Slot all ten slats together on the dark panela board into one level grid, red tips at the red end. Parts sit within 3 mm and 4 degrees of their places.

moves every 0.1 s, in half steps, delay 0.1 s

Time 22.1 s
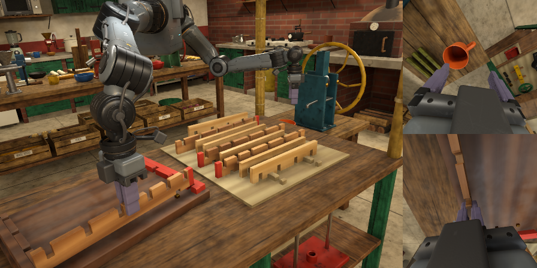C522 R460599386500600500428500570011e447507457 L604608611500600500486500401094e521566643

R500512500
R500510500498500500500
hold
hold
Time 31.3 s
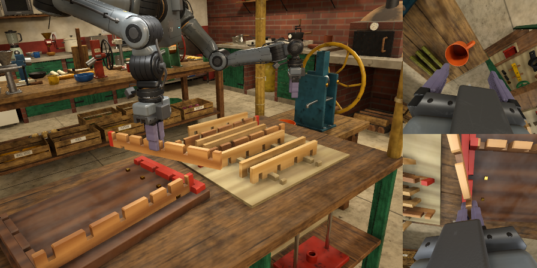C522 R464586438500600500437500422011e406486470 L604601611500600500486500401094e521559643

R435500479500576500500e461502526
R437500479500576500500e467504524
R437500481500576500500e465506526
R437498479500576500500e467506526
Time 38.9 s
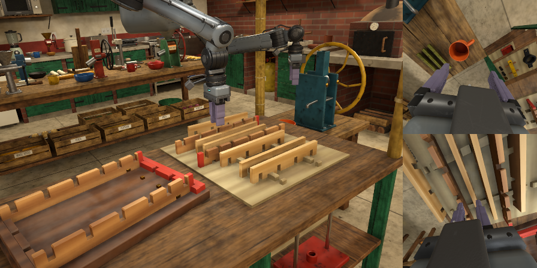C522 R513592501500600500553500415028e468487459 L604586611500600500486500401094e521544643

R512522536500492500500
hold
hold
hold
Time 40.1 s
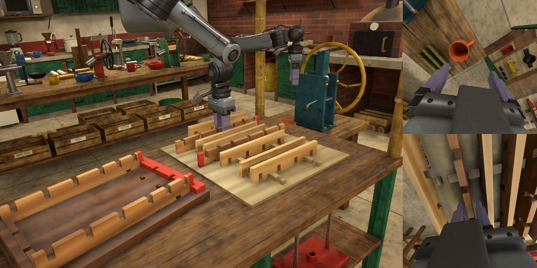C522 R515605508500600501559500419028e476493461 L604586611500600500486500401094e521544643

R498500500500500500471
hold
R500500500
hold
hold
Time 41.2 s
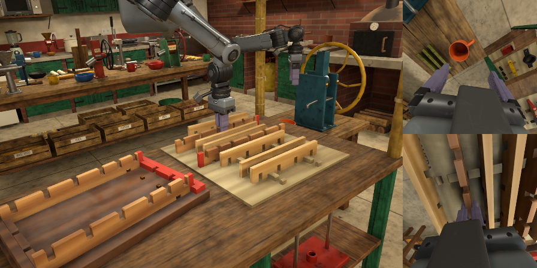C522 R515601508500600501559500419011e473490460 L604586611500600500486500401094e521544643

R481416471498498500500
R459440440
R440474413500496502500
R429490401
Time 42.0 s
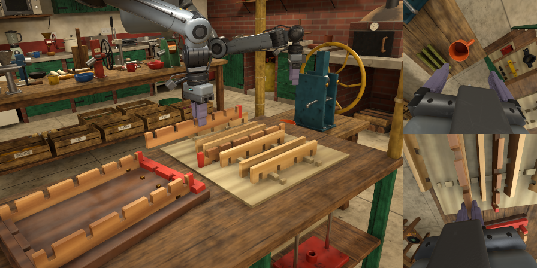C522 R492586476500600501563501423011e427482460 L604585611500600500486500401094e521544643

R424500403500496500500
R424500403500494500500
R422500405498494500500
R420498408498496500500e457490524
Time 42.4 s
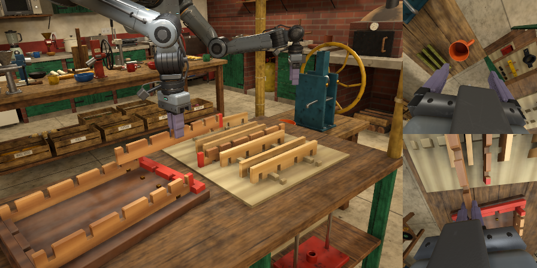C522 R475586455500600501566500425011e412479466 L604586611500600500486500401094e521544643

R420498408500496500500e467492520
R420500410500494500500e473492515
R418500412498494500500e484492511
R416500412498496500500e490492506
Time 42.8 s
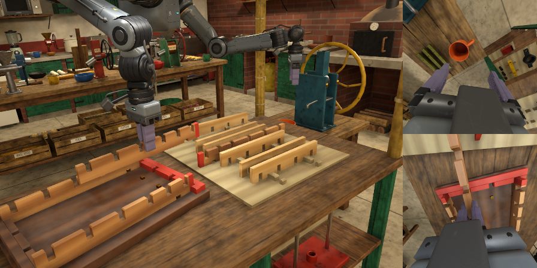C522 R457586434500600501569500428011e406477470 L604586611500600500486500401094e521544643

R414502414498496502500e504492498
R416508418498496502500e510500494
R427518427498496500500
R452532456
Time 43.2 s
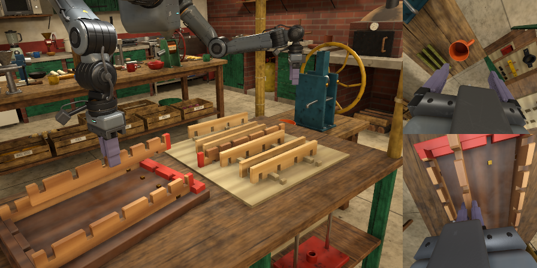C522 R439588415500600500572500430011e408477468 L604586611500600500486500401094e521545643

R481536483
R498526496
hold
hold
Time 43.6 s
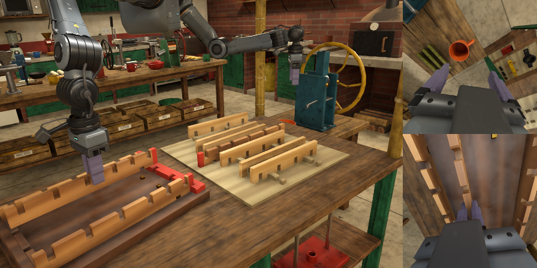C522 R435594411500600500572500431011e411479467 L604585611500600500486500401094e521545643

hold
R502504502504500498500
R502510502508500496500
R500512500506500496500
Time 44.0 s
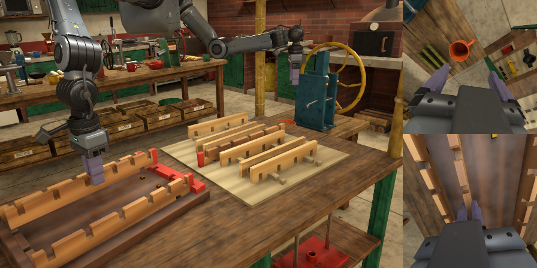C522 R434595412501600502572500431011e412480466 L604586611500600500486500401094e521545643

R500512498
R498510498
R496506496
R498506496
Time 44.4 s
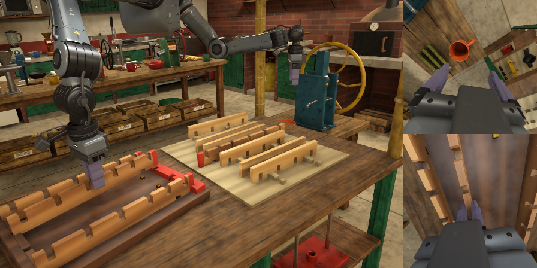C522 R434597411503600504572500431011e413481465 L604586611500600500486500401094e521545643

R500510500498500502500
R500512500
R500514502496500502500
R502512502496500504500
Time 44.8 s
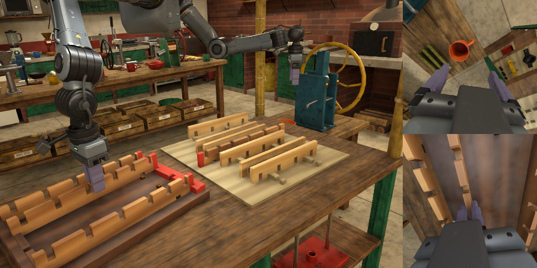C522 R434600411502600502572500430011e414482465 L604586611500600500486500401094e521545643

R502510502
hold
hold
R500504500
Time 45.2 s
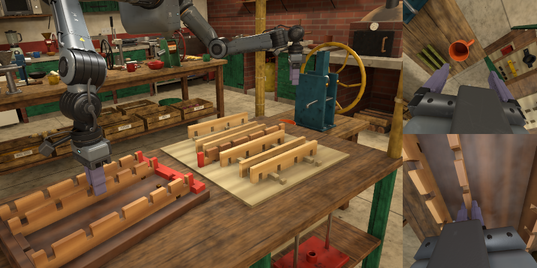C522 R434601411500600501572501430011e415482465 L604586611500600500486500401094e521545643

hold
R500504500500500498517
hold
hold
hold
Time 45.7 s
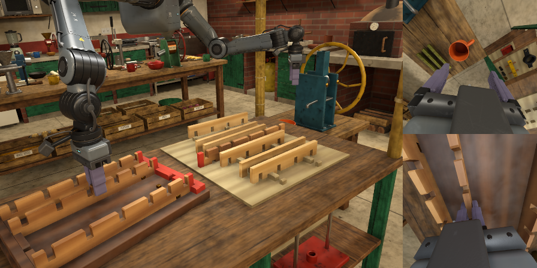C522 R434601411500600501572500430028e414482465 L604586611500600500486500401094e521545643

hold
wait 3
L500502500
R500498500e494506500 L500510500
Re488514505 L500520500e500516500
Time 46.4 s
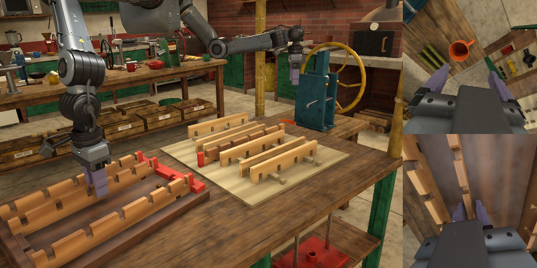C522 R434601411501600501572500430028e414483465 L604586611500600500486500401094e521545643

Re486518507 L500528500e500526500
Re486520507 L500530500e500532500
Re486522507 L500532500e500534500
R500500500e488520507 L500532500e500534500
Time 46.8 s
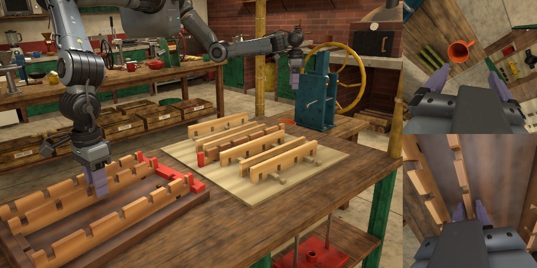C522 R434601411501600501572500430028e411487467 L604592611500600500486500401094e521552643

Re490518504 L500528500e500530500
R500502500e494514504 L500520500e500522500
R502502500e498510502 L500510500e500512500
L500504500
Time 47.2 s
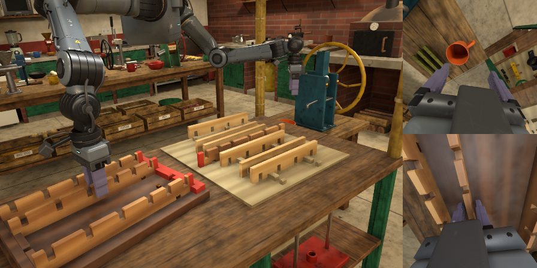C522 R434602411500600501572500430028e409490468 L604598611500600500486500401094e521557643

hold
hold
hold
R500472500500500502500
R506448504498502502500
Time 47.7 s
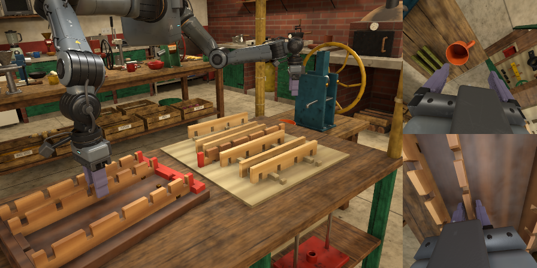C522 R434601412500600501572500430028e408489468 L604598611500600500486500401094e521557643

R539448528498506500500
R579462557500510500500
R599478572502512500500
R605492573502514500500e512514491
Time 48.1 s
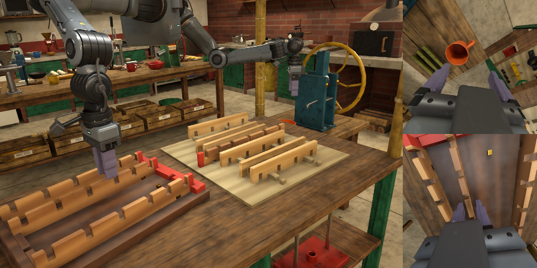C522 R446591420500600500568500427028e405486470 L604598611500600500486500401094e521557643

R608498575500514500500e523518485
R608500575500514500500e531520481
R606502575502510500500
R606500577
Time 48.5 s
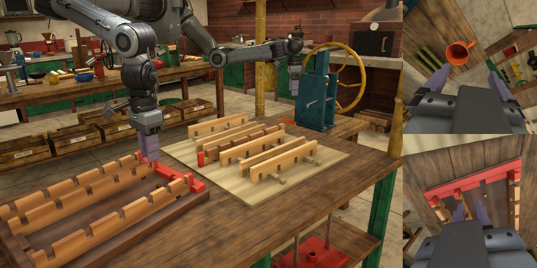C522 R470590437500600500560500420028e412490466 L604598611500600500486500401094e521557643

R608500575
R608502575500500500500
R606502575
R606500575
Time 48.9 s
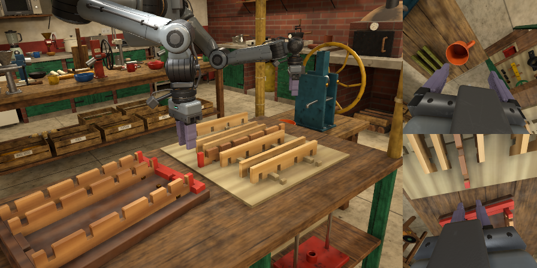C522 R493590454499600500559500420028e430493459 L604598611500600500486500401094e521557643

R606500575
R606502575
R603508573e616510495
R595516568e614508505
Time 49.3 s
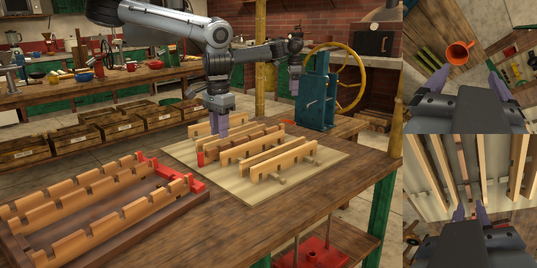C522 R517591471499600500559500419028e454496457 L604598611500600500486500401094e521557643

R570524549e584508508
R539530528
R515518511
R502506504
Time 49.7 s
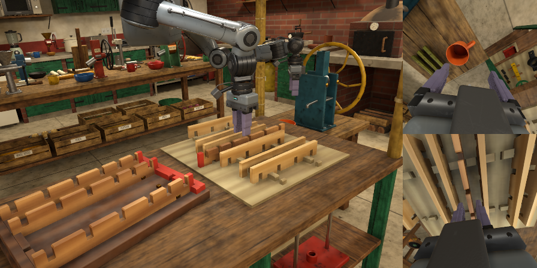C522 R530596480499600500559500419028e467498458 L604598611500600500486500401094e521557643

hold
hold
R500522498
R500542500500500498500
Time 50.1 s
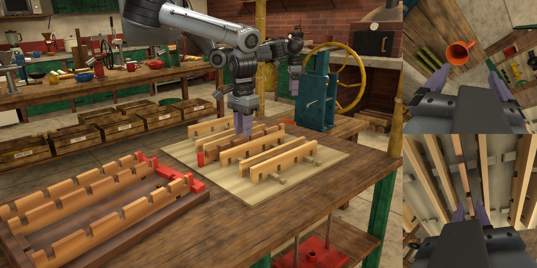C522 R530598480499600500559500419028e468498458 L604598611500600500486500401094e521557643

R500542500 L500500500
R498530500
R500514500
R500504500
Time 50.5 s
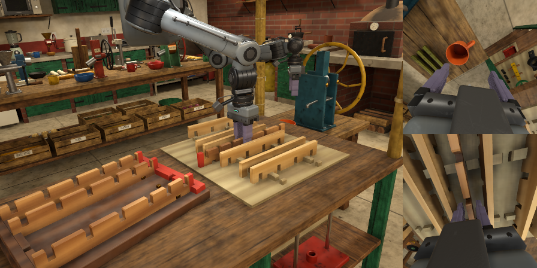C522 R530605480500600500559500419028e469500459 L604598611500600500486500401094e521557643

hold
R500500500500500500472
R500500500
hold
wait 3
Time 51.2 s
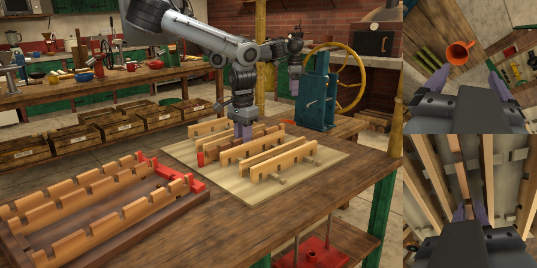C522 R530605480500600500559500419012e469500459 L604598611500600500486500401094e521557643

hold
hold
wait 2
R500474500
R500444496
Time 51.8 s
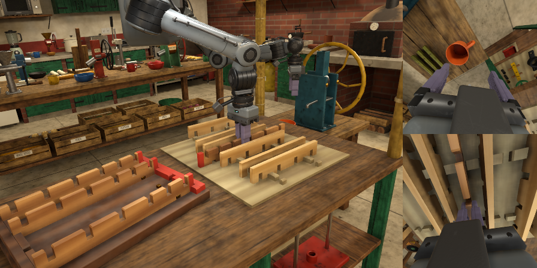C522 R530603481500600500559500419011e468500459 L604598611500600500486500401094e521557643

R493424480
R482418459
R465442428
R449476398
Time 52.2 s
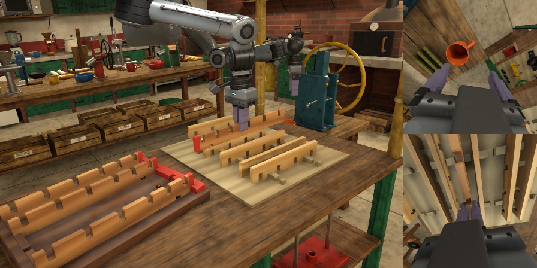C522 R526587471501600500559500420011e458495457 L604598611500600500486500401094e521557643

R441492389
R437496389
R433500391
R429500393
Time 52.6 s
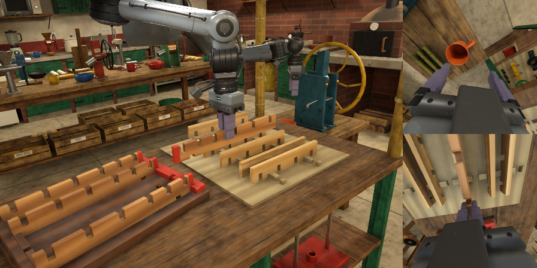C522 R512586446500600501559500420011e444494457 L604598611500600500486500401094e521557643

R423500397
R420498404
R418500412498504502500e462502508 Le500498500
R420500422500510500500
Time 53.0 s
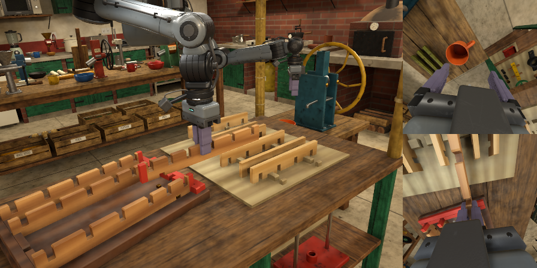C522 R494586425500600500558500419011e434493458 L604598611500600500486500401094e521556643

R437500441500536500500
R450500460498562502500
R465498472498574500500
R469498475500576500500
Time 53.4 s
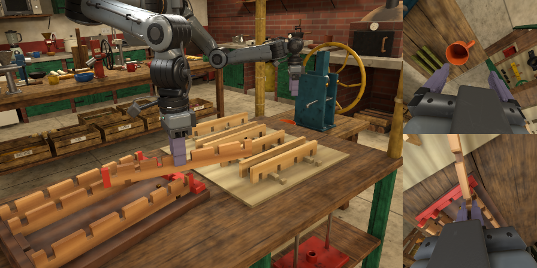C522 R483586414500600500522500402011e430493459 L604598611500600500486500401094e521556643

R469500477500576500500
R467500479500574500500
R467500481500574500500
R467498481500576500500
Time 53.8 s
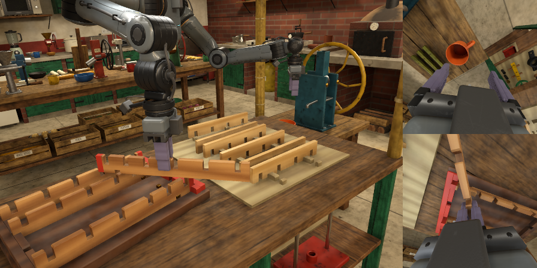C522 R475586410500600500464500407011e428493460 L604598611500600500486500401094e521556643

R467498481500576500500
R465500482500576500500
R465500482500576500500
R465498484500574500500
